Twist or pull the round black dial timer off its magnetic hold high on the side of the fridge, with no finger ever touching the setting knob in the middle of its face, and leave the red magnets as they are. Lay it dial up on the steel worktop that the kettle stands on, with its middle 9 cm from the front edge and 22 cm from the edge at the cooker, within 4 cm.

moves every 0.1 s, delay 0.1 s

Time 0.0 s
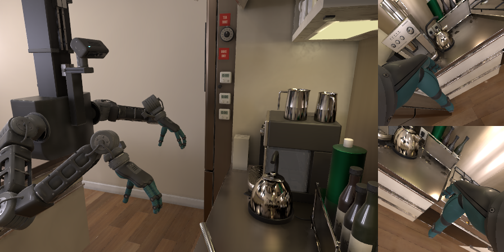C514 R465609427500600500595500469096t515488623i521606624m504606625r487607622e368612421 L479601544500600500405500531096t515512623i521394624m504394625r487393622e448584637

hold
B500500496
B501500484
B503500469
B505500454
B506500442
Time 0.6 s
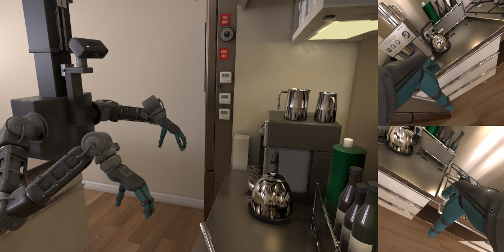C514 R458609420500600500593500463096t515488623i521606624m504606625r487607622e363612420 L480601535500600500407500537096t515512623i521394624m504394625r487393622e453584633

B506501433
B506501429
B506501428
B506501430
B506502436
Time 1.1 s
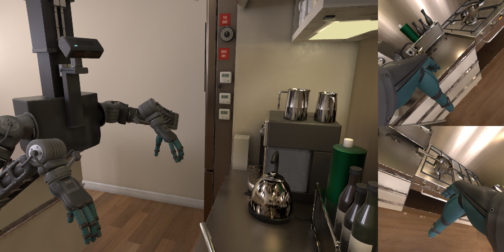C514 R426609396500600500580500441096t515488623i521606624m504606625r487607622e335612420 L476601502500600500419499559096t515512623i521394624m504394625r487393622e474584604

B505502446
B503501459
B502501474
B501500489
hold
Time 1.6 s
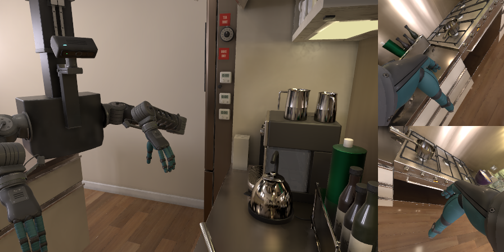C514 R404609385500600500570500429096t515488623i521606624m504606625r487607622e315612424 L470601482500600500430499571096t515512623i521394624m504394625r487393622e485584580

hold
hold
hold
hold
hold
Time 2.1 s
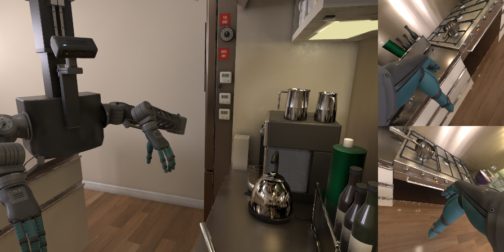C514 R404609386500600500570500429096t515488623i521606624m504606625r487607622e315612424 L470601482500600500430500571096t515512623i521394624m504394625r487393622e485584580

Lr500502500
Li501500500m501500500r500520501
Li502500500r501552487
Lm502500500r502563458
Li502500500r502544447
Lr502516459
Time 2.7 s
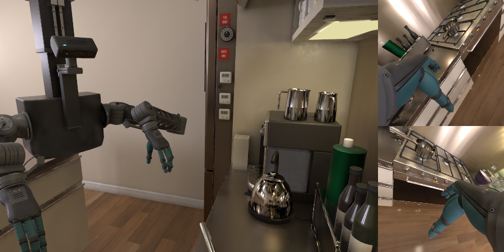C514 R404609386500600500570500429096t515488623i521606624m504606625r487607622e315612424 L470601482500600500430500571096t515512623i523395624m505394625r488444609e485584580

Lr501502485
Lr500500494
L501499501i500503501r500500497
L508493504t500494502i500506502m500503501
L517485508500500499500t500497501i500502501m500503500
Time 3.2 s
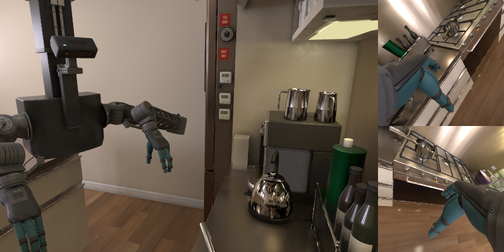C514 R404609386500600500570500429096t515488623i521606624m504606625r487607622e315612424 L470601482500600500430500571096t515512623i524395624m506394625r490460567e485584580

L523479511499499497500t500492502i500504501m500504500r500500499
L525476514499499495500t500501500i500498500m500501500
L528471518498498492500t500501500
L531467521498497488500
L531466522497496484500
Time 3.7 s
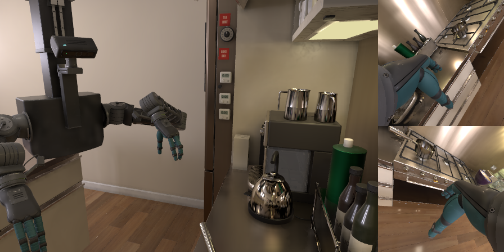C514 R404609385500600500570500429096t515488623i521606624m504606625r487607622e315612424 L482589488507600498429506570095t515508624i524399626m506397626r490460566e486579587

L529466522497495482500
L527465524498494482500
L526464525498494482500
L526464525499493482500
L525463526500493482500e496486518
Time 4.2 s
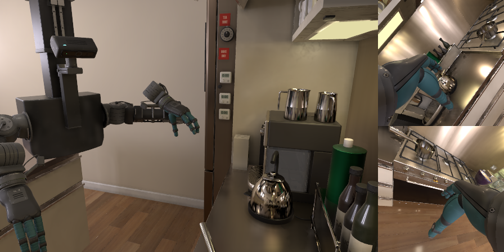C514 R404609385500600500570500429096t515488623i521606624m504606625r487607622e315612424 L499570501538593496429532563096t515509624i524397625m506397626r490460566e485572598

L525462528500492482500
L524462529501492482500
L523462529502491484500
L522461530502491485500
L521461531503490485500
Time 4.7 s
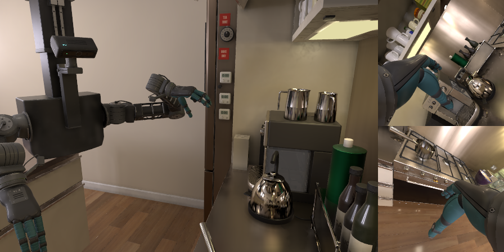C514 R404609386500600500570500429096t515488623i521606624m504606625r487607622e315612424 L513549516565576505434553553096t515509624i524397625m506397626r490460566e482567607

L521461532504489486500
L520462532505489487500
L519462532505489487500
L518462533505488488500
L517462533506487489500
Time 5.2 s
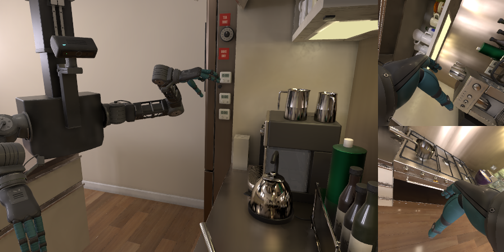C514 R404609385500600500570500429096t515488623i521606624m504606625r487607622e315612424 L525528534579556523440566545096t515509624i524397625m506397626r490460566e480563611

L516462534506487490500
L516462534507486490500e498490502
L515462536507485491500
L515462536507485492500
L514464536508485493500
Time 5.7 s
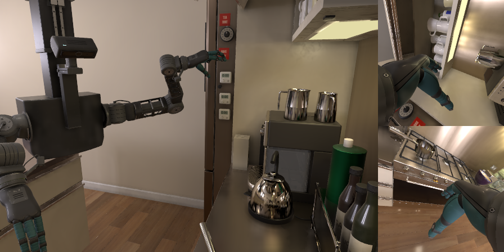C514 R404609386500600500570500429096t515488623i521606624m504606625r487607622e315612424 L533506553579537549442572539096t515509624i524397625m506397626r490460566e480559612

L514464537508484493500
L513465537508483493500
L513467537508483494500
L512469537509483495500
L512470537509483495500
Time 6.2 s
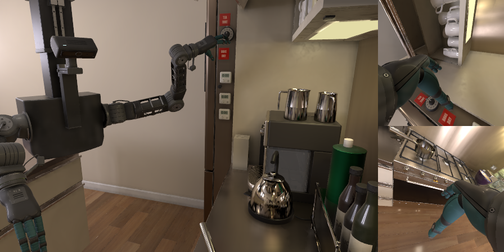C514 R404609386500600500570500429096t515488623i521606624m504606625r487607622e315612424 L540487574563520575440574531096t515509624i524397625m506397626r490460566e480556610

L511470539508483495500
L511471540508483496500
L511473542507486497500e498492502
L511476542505489497500e496492506
L509481539503493498500
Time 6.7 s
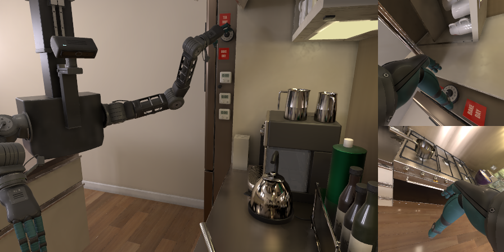C514 R404609385500600500570500429096t515488623i521606624m504606625r487607622e315612424 L545470596539504592437574523096t515509624i524397625m506397626r490460566e480552609

L508486533503496499500
L507490528502498500500
L505493524
L504496517
L503499510
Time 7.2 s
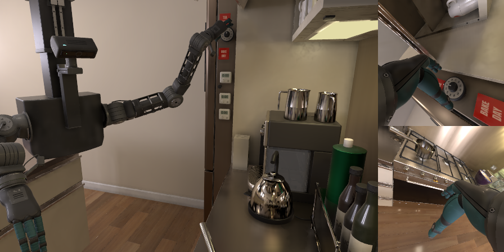C514 R404609386500600500570500429096t515488623i521606624m504606625r487607622e315612424 L549463613531500595436574521096t515509624i524397625m506397626r490460566e478550612

L502500504
L501500502
hold
L500500501
hold
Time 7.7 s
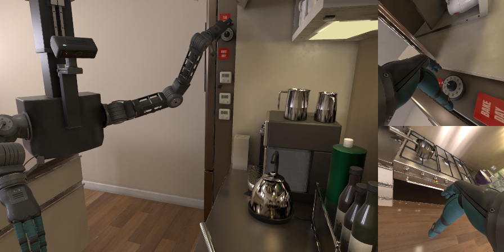C514 R404609386500600500570500429096t515488623i521606624m504606625r487607622e315612424 L550462616531500595436574521096t515509624i524397625m506397626r490460566e478550613

hold
hold
L504505505
L509509511
L510508516
L509504518
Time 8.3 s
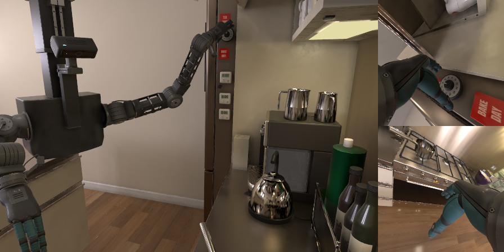C514 R404609385500600500570500429096t515488623i521606624m504606625r487607622e315612424 L552464619531500595436574521096t515509624i524397625m506397626r490460566e478552614

L507502517
L505501514
L502500508
hold
L500500500
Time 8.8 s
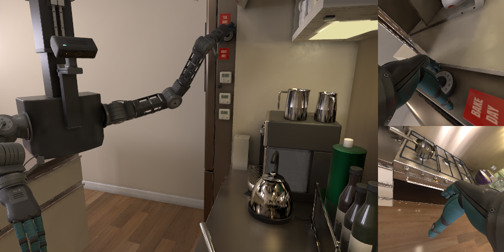C514 R404609386500600500570500429096t515488623i521606624m504606625r487607622e315612424 L555465626531500595436574521096t515509624i524397625m506397626r490460566e477553617

hold
Lt500494500i500507500m500505499
Lt500488500i500513500m500511499
Li500513500m500511500
Li500499500m500512500
Lt500498499m500498500
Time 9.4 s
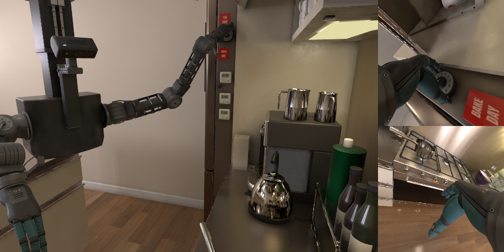C514 R404609386500600500570500429096t515488623i521606624m504606625r487607622e315612424 L555465626531500595436574521076t515498625i524407625m506406625r490460566e477553617

Lt500493502i499508501m500505500r500500499
Lt501480501i499517500m500511499r500500497
Lt501470499i499521499m500518498
Lr500500497
L499500497t501469497m500516498r500500497
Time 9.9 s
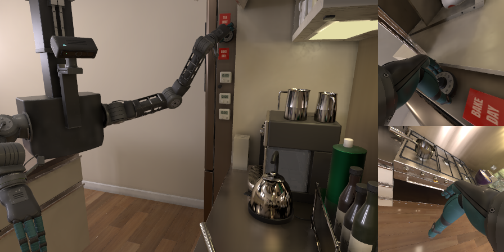C514 R404609386500600500570500429096t515488623i521606624m504606625r487607622e315612424 L555465626531500595436574521073t515497625i524409625m506408625r490460563e477553616

L498500494500500499500
L497500490r500500497
L496500489500500500500t501468498r500499497
L495499486
L494499483
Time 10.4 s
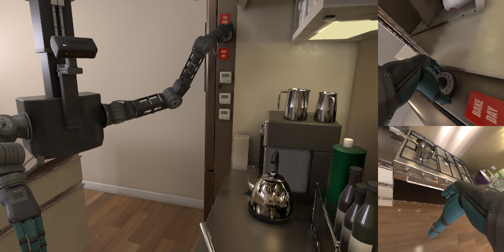C514 R404609386500600500570500429096t515488623i521606624m504606625r487607622e315612424 L553465622531500595436574521073t515498625i524410625m507409625r490459558e477553616

L494500481i499516500r500499498
L495500482
L497500488
Lt502468498r500499499
hold
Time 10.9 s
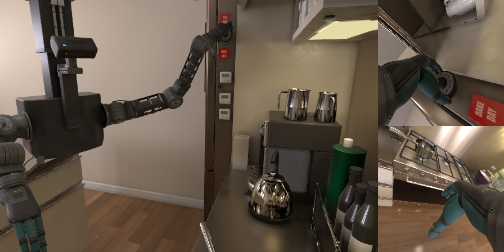C514 R404609385500600500570500429096t515488623i521606624m504606625r487607622e315612424 L551465614531500595436574521073t515498625i524410625m507409625r490458556e478552613

L500499501
hold
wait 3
L500499501
hold
hold
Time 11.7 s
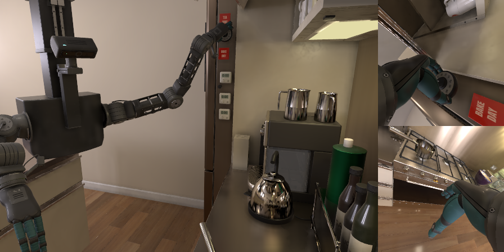C514 R404609386500600500570500429096t515488623i521606624m504606625r487607622e315612424 L551465614531500595436574521073t516498625i524410625m507409625r490457556e478552612

hold
L501503488
L503505476e503496491
L504507467
L504508465498501501500
L504512459497502503500
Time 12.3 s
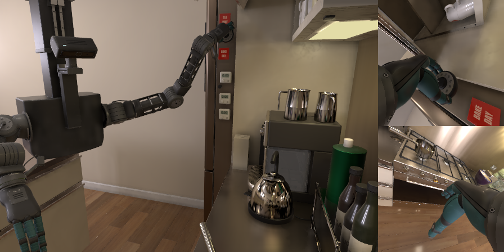C514 R404609385500600500570500429096t515488623i521606624m504606625r487607622e315612424 L552467606531500595436574521073t516498625i524410625m507409625r490457556e479551609

L503515453496504503500
L502518450494505504500
L501520449492506506500
L499522449491507508500e504495473
L499524450490508509500
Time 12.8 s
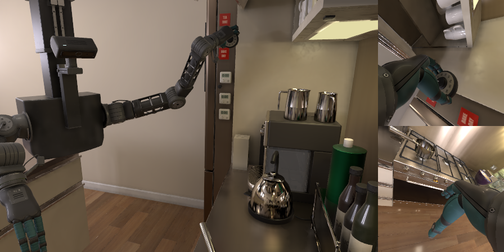C514 R404609386500600500570500429096t515488623i521606624m504606625r487607622e315612424 L554476581538511592433572519073t516498625i524410625m507409625r490457556e483550596

L498525452490509509500
L497527452490509509500
L496528453491508509500
L496529454491508509500
L496531455491508509500
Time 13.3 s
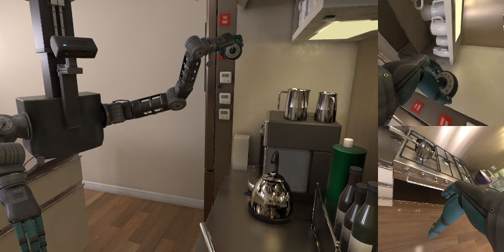C514 R404609386500600500570500429096t515488623i521606624m504606625r487607622e315612424 L553491555547534581425563518073t516498625i524410625m507409625r490457556e485549582

L495531456490509509500
L495532457491509509500e500505480
L495533458492508510500
L495535459492508510500
L494536459492509510500
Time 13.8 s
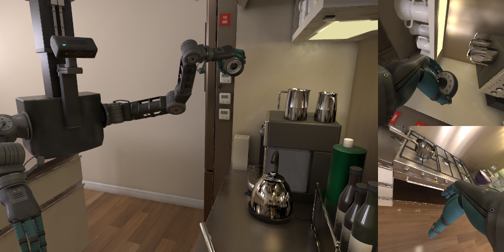C514 R404609386500600500570500429096t515488623i521606624m504606625r487607622e315612424 L550509531551554567418553521073t516498625i524410625m507409625r490457556e485553570

L494536460492509509500
L494537461492508510500
L494539463492508510500
L494540464493509510500e499514488
L494540464493509510500
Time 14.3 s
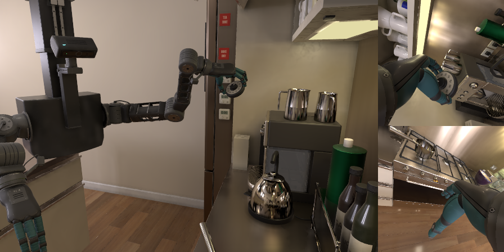C514 R404609385500600500570500429096t515488623i521606624m504606625r487607622e315612424 L547530509549572549413541527073t516498625i524410625m507409625r490457556e484561560

L494541465493509510500
L494543466493509510500
L494543467493509510500
L495543468494509511500
L495544469494509511500
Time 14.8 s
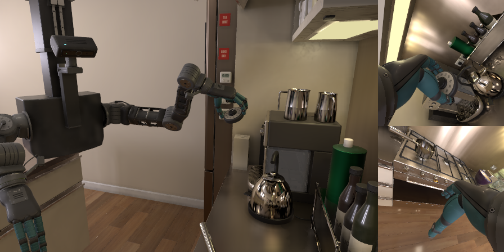C514 R404609386500600500570500429096t515488623i521606624m504606625r487607622e315612424 L544553490541586532412528537073t516498625i524410625m507409625r490457556e483571555

L495546470494509510500
L495547471494509510500
L495547473494509510500e496520497
L495548474495509511500e496518499
L496549475495509511500e494520497
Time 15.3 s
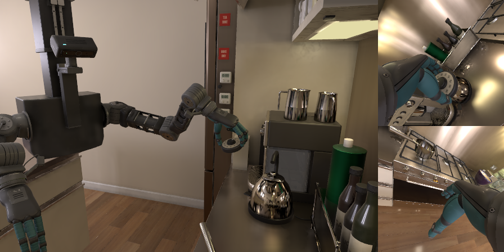C514 R404609385500600500570500429096t515488623i521606624m504606625r487607622e315612424 L540578474527595517415516550073t516498625i524410625m507409625r490457556e480582551

L496549476494509510500e493521496
L496551478495509510500
L497552479495509510500
L498552481496508509500
L497553483497507507500
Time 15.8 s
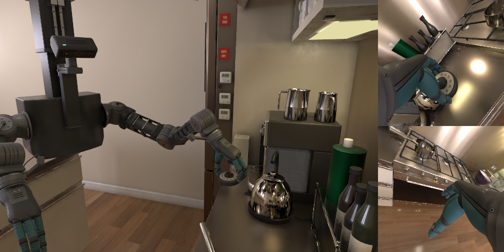C514 R404609386500600500570500429096t515488623i521606624m504606625r487607622e315612424 L538605461510599505422504562073t516498625i524410625m507409625r490457556e476592549

L497554484497505505500
L498554486498504504500
L499551489
L499546491499501501500
L499539494
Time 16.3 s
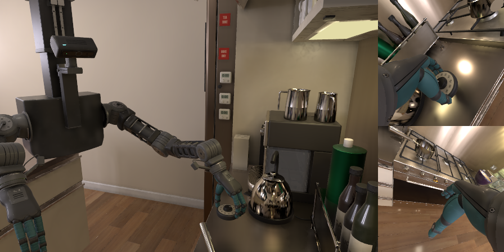C514 R404609386500600500570500429096t515488623i521606624m504606625r487607622e315612424 L536634453500600501428499569073t516498625i524410625m507409625r490457556e471600545

L500533496
L501524498
L500516499
L500511500
L500510500
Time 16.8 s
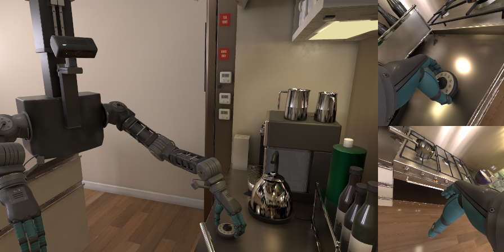C514 R404609386500600500570500429096t515488623i521606624m504606625r487607622e315612424 L536649451500600500428500569073t516498625i524410625m507409625r490457556e468604543

hold
hold
hold
Lt500483500i500508500m499507499
Lt500501500i500501500m500501500
Lt500502500i500498500m500498500
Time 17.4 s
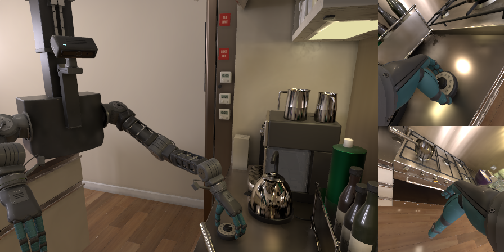C514 R404609385500600500570500429096t515488623i521606624m504606625r487607622e315612424 L536650450500600500428500569073t515499625i524410625m506409625r490457556e468603542

Lt500504500i500496500m500496500
Lt500508499i500488500m500488500r500501502
Lt500510498i499490500m500486500r500501505
Li499495500m500486500r500501505
Lt500502500i500498500m500491500r500501505
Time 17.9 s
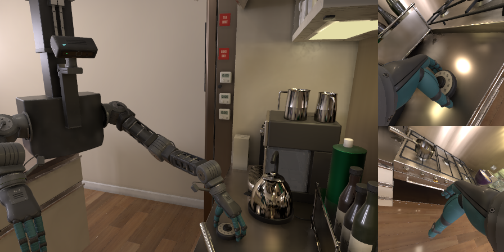C514 R404609386500600500570500429096t515488623i521606624m504606625r487607622e315612424 L536651450500600500428500569093t515507624i524399625m506399625r490458558e468604543

Lr500501505
Lm500499501r500501505
L500497501m500501501
L499489501m500502501
L500481500m500504500
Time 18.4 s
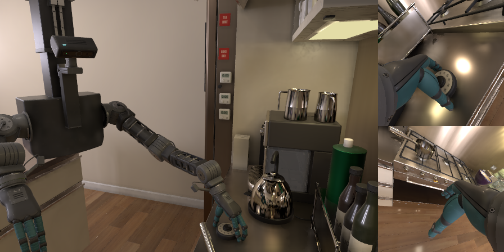C514 R404609385500600500570500429096t515488623i521606624m504606625r487607622e315612424 L536651451500600500428500569096t515509624i524397625m506391625r490460565e468604543

L500475500m500504500
L498471501m500504500
L495465503e508493508
L490462508
L483461515
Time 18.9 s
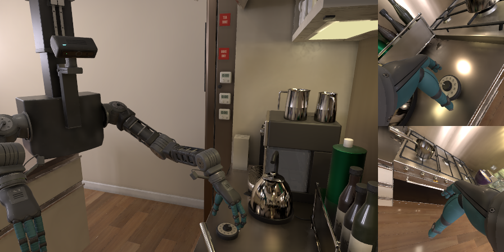C514 R404609385500600500570500429096t515488623i521606624m504606625r487607622e315612424 L535638451500600500428500569096t515509624i524397625m506397625r490460566e470602545

L477467519
L475475520
L476482519
L477487518
L483491514
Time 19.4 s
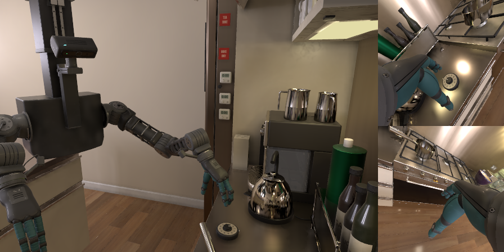C514 R404609386500600500570500429096t515488623i521606624m504606625r487607622e315612424 L523622460500600500428500569096t515509624i524397625m506397625r490460566e473606556

hold
hold
L500500499
hold
hold
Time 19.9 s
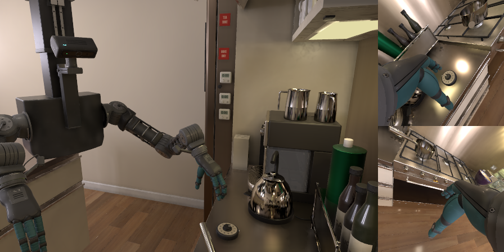C514 R404609385500600500570500429096t515488623i521606624m504606625r487607622e315612424 L519619464500600500428500569096t515509624i524397625m506397625r490460566e474607559

hold
L500501499
hold
L500501500
hold
hold
